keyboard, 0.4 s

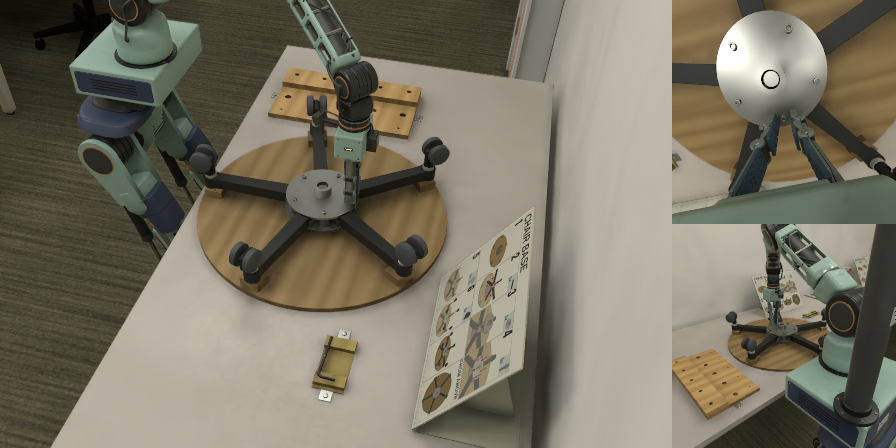R 50 1038 1166, 0 100 0, 24 0 97, 20. Base. Camera 1116, 1 70 71, 100 -1 0

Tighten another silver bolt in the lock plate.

> a1 r9 x1
